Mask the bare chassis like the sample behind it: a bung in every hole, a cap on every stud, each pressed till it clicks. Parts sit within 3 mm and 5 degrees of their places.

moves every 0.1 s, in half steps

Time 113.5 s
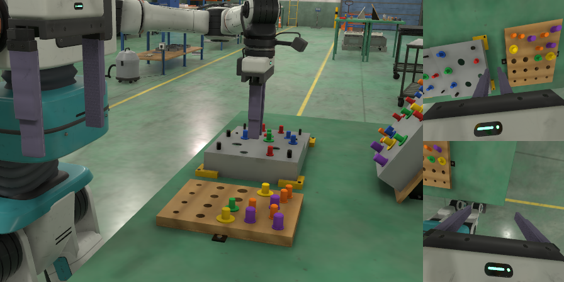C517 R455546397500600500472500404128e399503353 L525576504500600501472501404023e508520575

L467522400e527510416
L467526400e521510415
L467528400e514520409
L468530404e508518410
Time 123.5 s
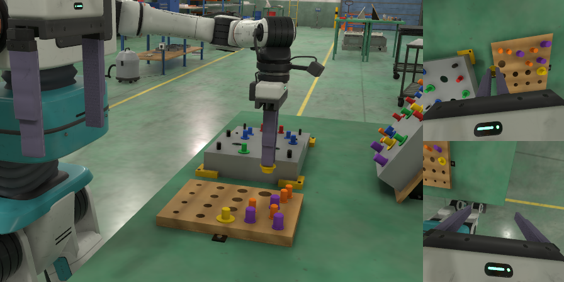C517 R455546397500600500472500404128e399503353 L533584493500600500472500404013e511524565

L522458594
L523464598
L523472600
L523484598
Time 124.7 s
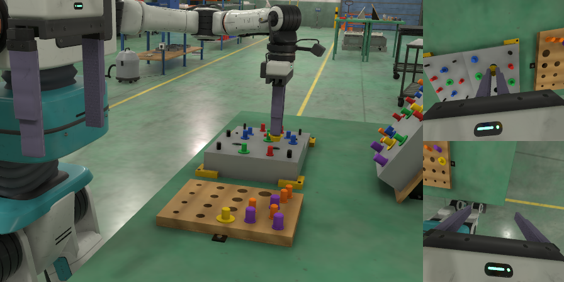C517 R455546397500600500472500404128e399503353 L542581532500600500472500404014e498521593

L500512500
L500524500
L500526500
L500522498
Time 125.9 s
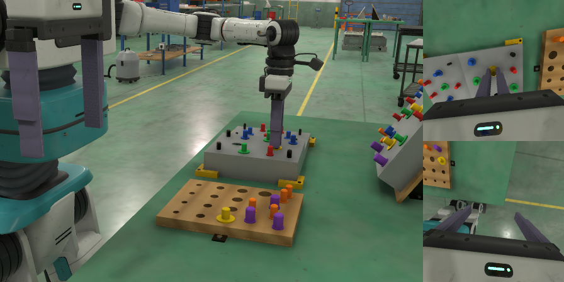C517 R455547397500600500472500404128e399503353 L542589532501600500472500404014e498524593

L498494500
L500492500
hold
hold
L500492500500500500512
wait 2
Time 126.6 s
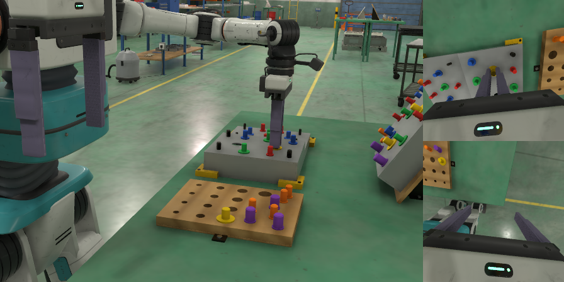C517 R455546397500600500472500404128e399503353 L542589532500600500472500404014e498524593

hold
hold
hold
L498500500
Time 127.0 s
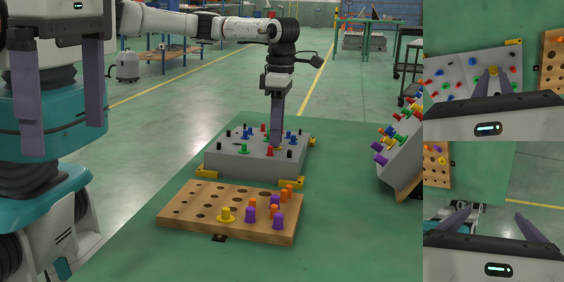C517 R455546397500600500472500404128e399503353 L542587532500600500472500404026e498523593

L498484500
L497466493
L487458471
L477460444
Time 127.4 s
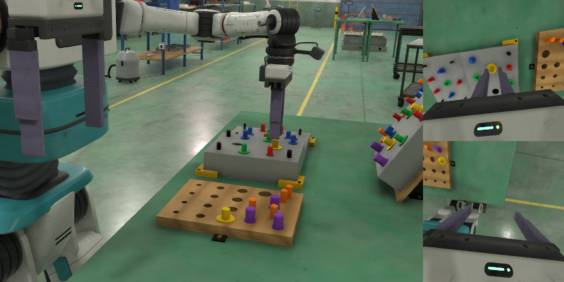C517 R455546397500600500472500404128e399503353 L541581529500600500472500404026e499521591

L469470422e532488453
L463482411e533492446
L460492406e533500439
L460500404e532502431
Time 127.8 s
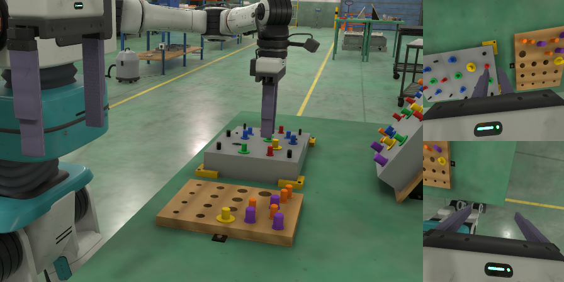C517 R455546397500600500472500404128e399503353 L533576510500600500472500404026e506520580

L460504404
L460506404
L460510406
L462512407
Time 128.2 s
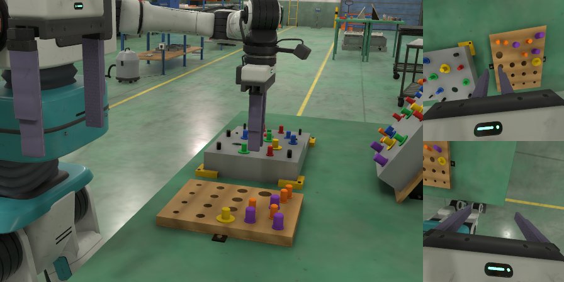C517 R455546397500600500472500404128e399503353 L524578489500600501472501404026e512521562

L462514405
L460518404
L460522406
L463524409
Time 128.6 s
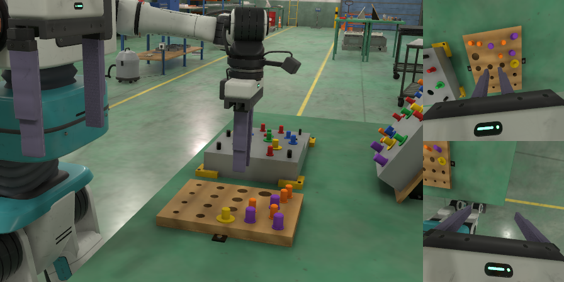C517 R455546397500600500472500404128e399503353 L515582468500600501472501404026e514523542

L467530420
L471532433
L481530453
L491528474
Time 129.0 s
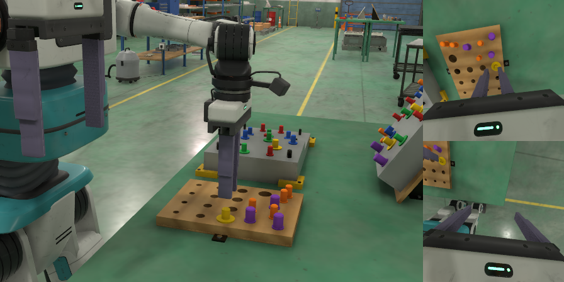C517 R455546397500600500472500404128e399503353 L509588453500600501472501404026e511526528

L496516489
hold
hold
hold
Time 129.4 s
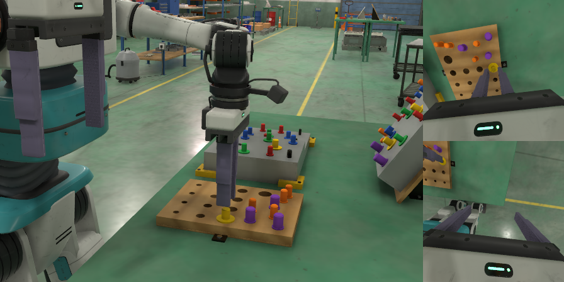C517 R455546397500600500472500404128e399503353 L509590452500600500472500404026e511527527

L500520500
L500538500
L502536500
L502522500500500500474
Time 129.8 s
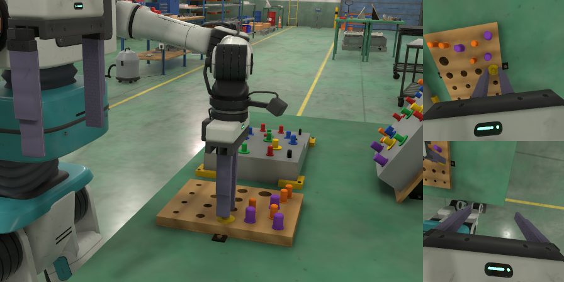C517 R455546397500600500472500404128e399503353 L509596452500600500472500404026e510530527

L500512500
hold
L500502500
hold
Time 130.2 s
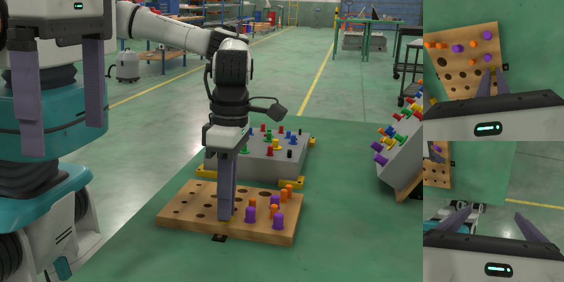C517 R455546397500600500472500404128e399503353 L509598452500600500472500404014e510530527

hold
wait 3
L500482502
L501462506
L503448527
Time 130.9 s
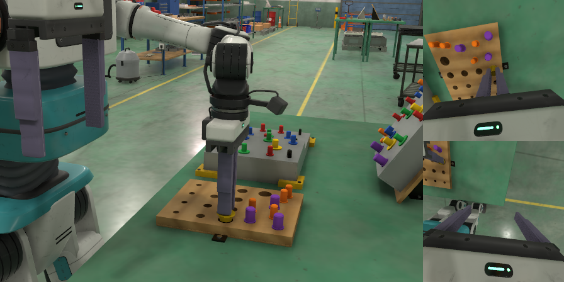C517 R455546397500600500472500404128e399503353 L509594452500600500472500404013e511528527

L505444554
L511448578
L512456592
L510466600
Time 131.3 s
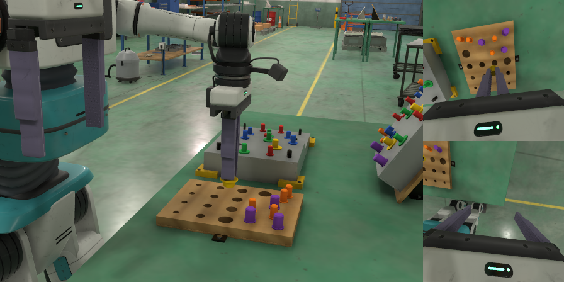C517 R455546397500600500472500404128e399503353 L511583468501600499472500404013e514523543

L512470602
L514474605
L512478604
L512484604
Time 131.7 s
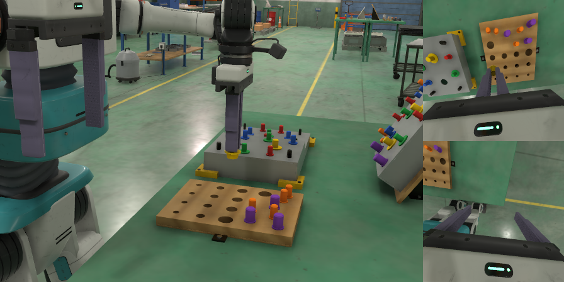C517 R455546397500600500472500404128e399503353 L513577491501600499472500404013e511521566

L513486607
L513488607
L511492606
L513498607
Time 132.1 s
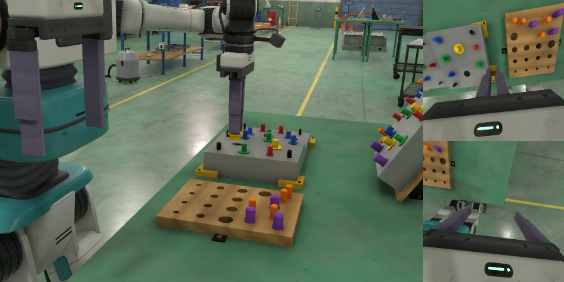C517 R455546397500600500472500404128e399503353 L516574514500600499472500404013e502519588

L512504604
L510512594
L509522577
L508528551
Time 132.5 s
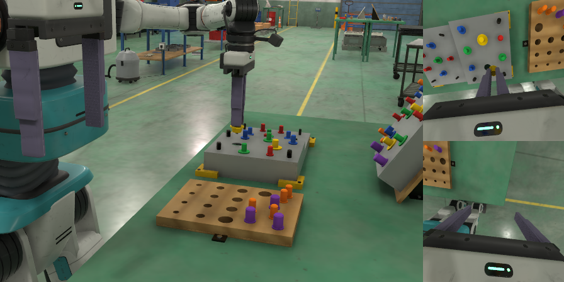C517 R455546397500600500472500404128e399503353 L518577535500600500472500404013e488519603

L505526527
L502516511
hold
L500500500
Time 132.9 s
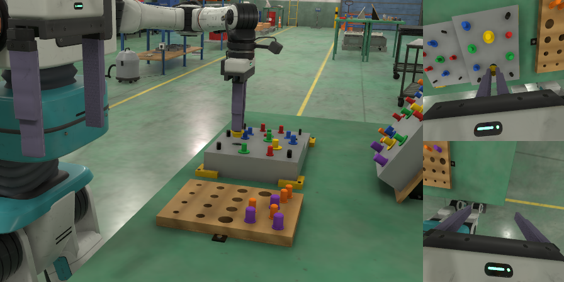C517 R455546397500600500472500404128e399503353 L519581539500600500472500404013e486519606

hold
L500502500
L500512500
L502522500
L502526498
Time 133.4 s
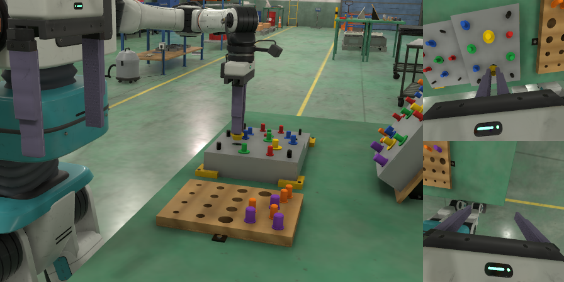C517 R455546397500600500472500404128e399503353 L519583539500600500472500404014e486520606

L500524498
L500524500
L498524500
L500528500
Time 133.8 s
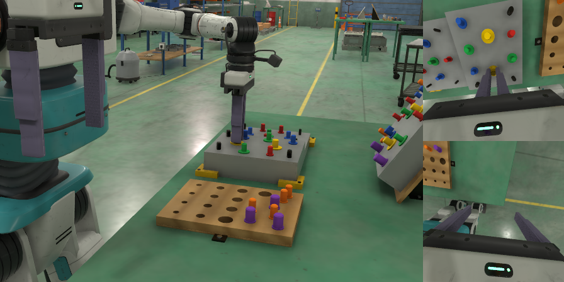C517 R455546397500600500472500404128e399503353 L519588539500600500472500404014e485521606

L500532500
L500534500
L500528500
L498508500
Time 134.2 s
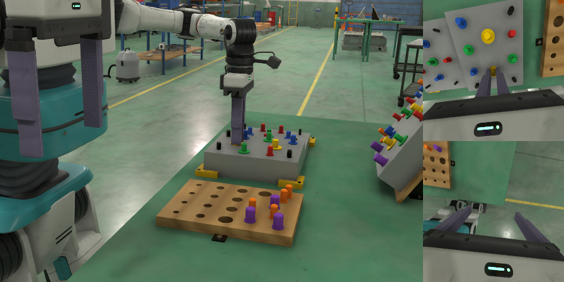C517 R455546397500600500472500404128e399503353 L519589539501600500472500404014e485522606

L498492500
L498490500
hold
L500488500
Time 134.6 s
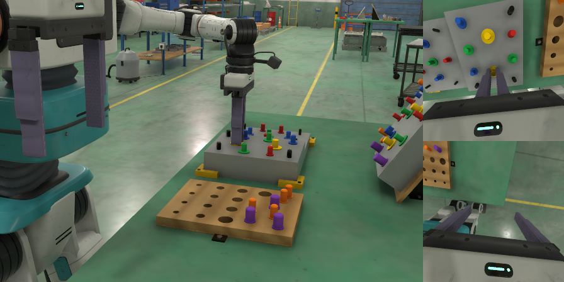C517 R455546397500600500472500404128e399503353 L519589539501600500472500404014e485522606

hold
L500488500500500502512
hold
L500488500500500500500
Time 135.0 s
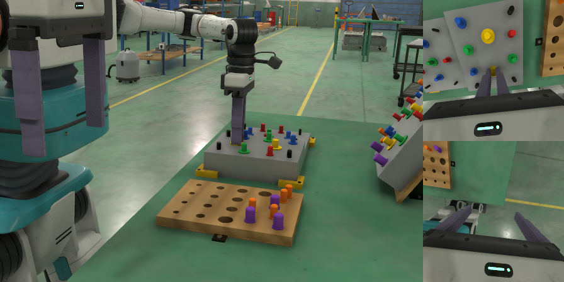C517 R456546397500600500472500404128e399503353 L519589539500600500472500404014e485522606

hold
hold
L496500501
L498502500
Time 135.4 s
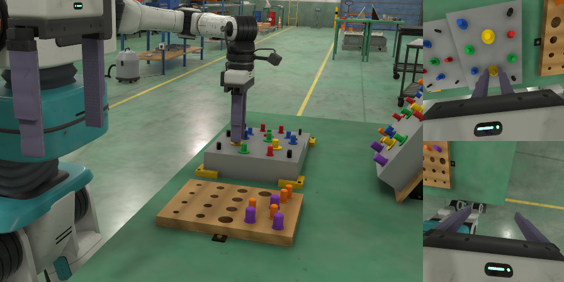C517 R455546397500600500472500404128e399503353 L519587539500600500472500404026e485521606

L498484500
L499464494
L500456469
L502458439
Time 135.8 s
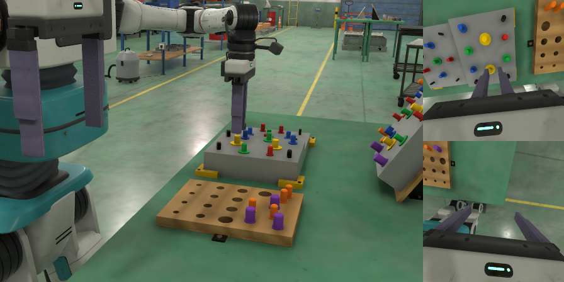C517 R455546397500600500472500404128e399503353 L519580534500600500472500404026e488520604

L503472413e567496430
L504484399e570500416
L503494394e563506411
L501502392
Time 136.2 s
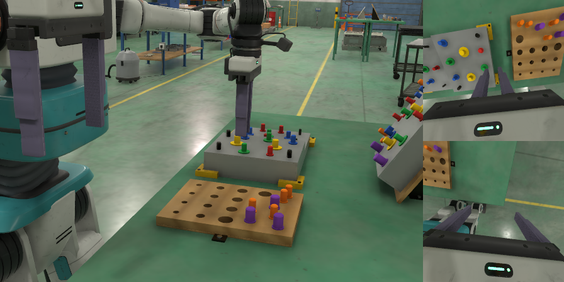C517 R455546397500600500472500404128e399503353 L520576512500600500472500404026e502520587

L503508393
L503510394
L503514394
L505518395
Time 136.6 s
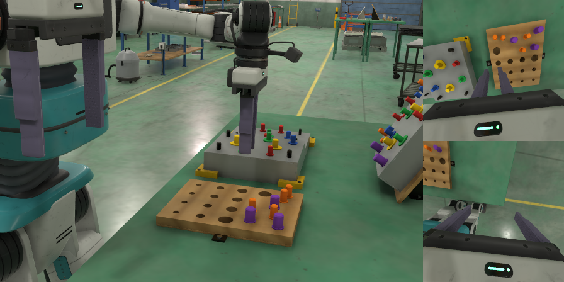C517 R455546397500600500472500404128e399503353 L521579488499600501472500404026e511522564

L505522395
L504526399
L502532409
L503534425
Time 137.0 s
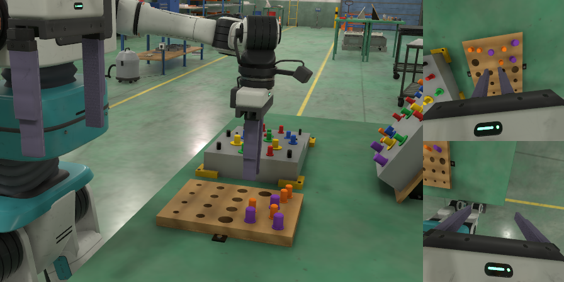C517 R455546397500600500472500404128e399503353 L521585467499600501472501404026e513525543

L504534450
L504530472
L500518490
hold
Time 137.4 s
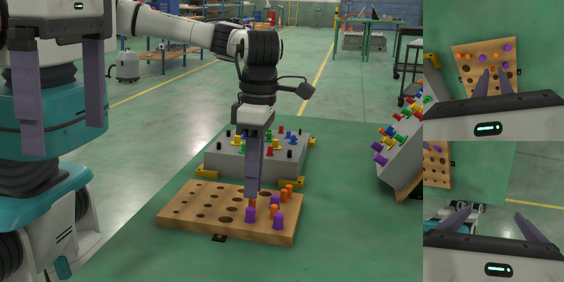C517 R455546397500600500472500404128e399503353 L522590461500600500472500404026e512527535

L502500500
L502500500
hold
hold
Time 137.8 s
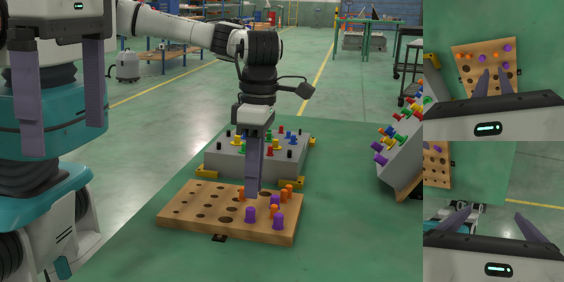C517 R455546397500600500472500404128e399503353 L522590461500600500472500404026e512527536

hold
hold
hold
L497500514
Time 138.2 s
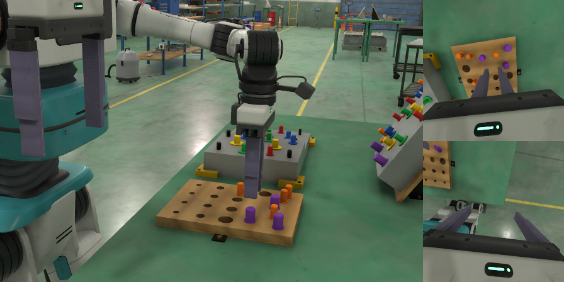C517 R455546397500600500472500404128e399503353 L522590461500600500472500404026e512527536

L494500529
L491502547
L488502559
L487502563
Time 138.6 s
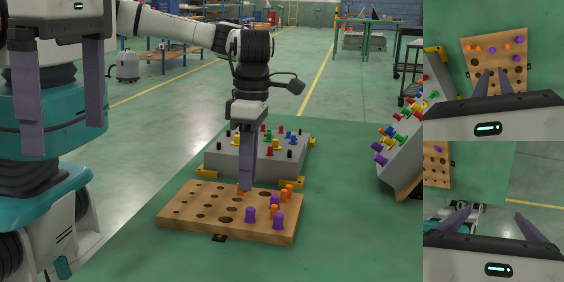C517 R455546397500600500472500404128e399503353 L519591473501600499472500404026e513528546

L487502556
L489502543
L494502529
L497502514
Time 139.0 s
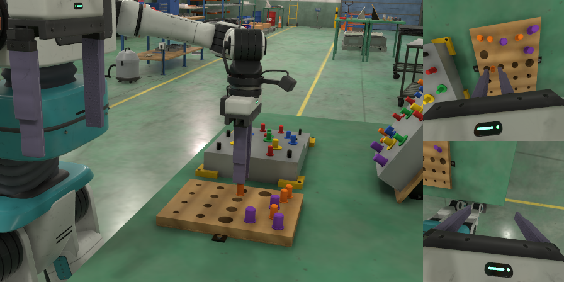C517 R455546397500600500472500404128e399503353 L518591481500600499472500404026e512528556

hold
hold
L500518500
L500534500
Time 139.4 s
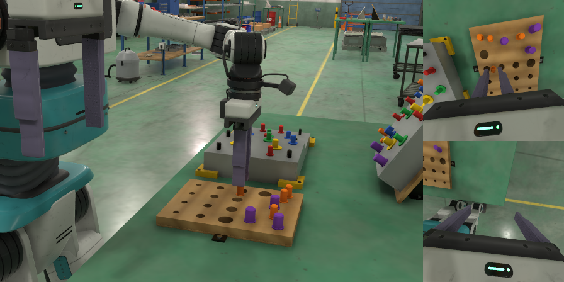C517 R455546397500600500472500404128e399503353 L517594481500600500472500404026e512529556

L500532500
L498522500500500500486
L500512500
hold
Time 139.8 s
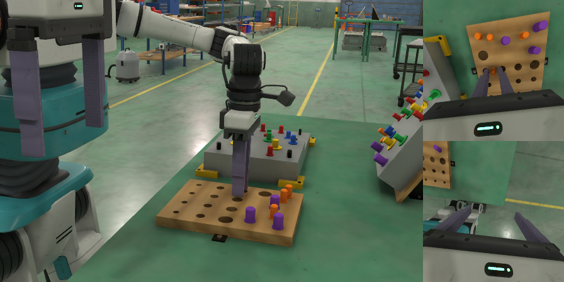C517 R455546397500600500472500404128e399503353 L517598481500600500472500404026e511531556

hold
hold
hold
hold
hold
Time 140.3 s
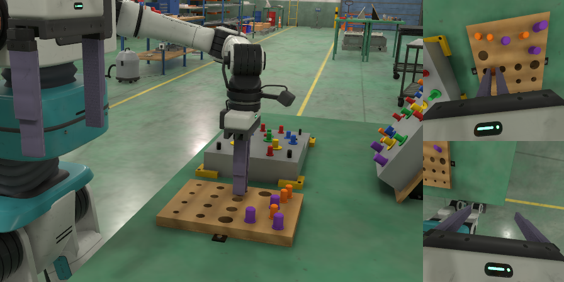C517 R455546397500600500472500404128e399503353 L517598481500600500472500404012e511531556

L500484500
L501464504
L512450523
L521446545
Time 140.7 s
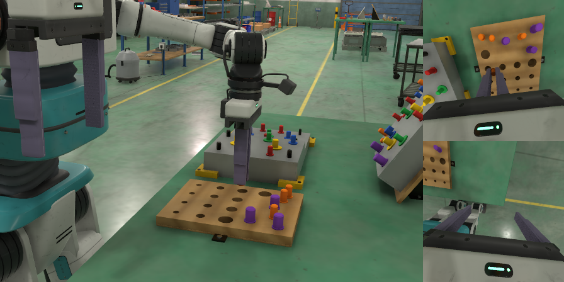C517 R455546397500600500472500404128e399503353 L518591483500600500472500404013e512528558

L531454568500494500500
L539466581500490500500
L541474588502488500500
L543478588502486500500
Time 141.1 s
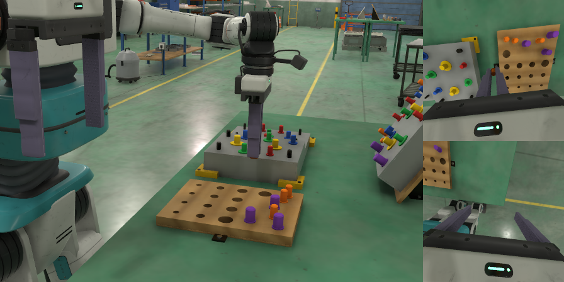C517 R455546397500600500472500404128e399503353 L526583500501600500478500402013e509523573

L543484588500484502500
L543488590500484500500
L543492592502486500500
L543494590502486500500
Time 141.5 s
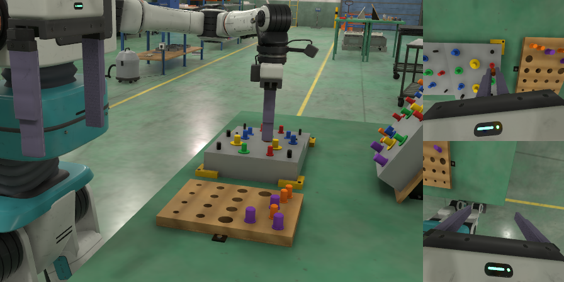C517 R455546397500600500472500404128e399503353 L536580520500600500489500401013e502521587

L543496590502486500500
L545496591500486500500
L545498591500486500500
L543500590502486498500
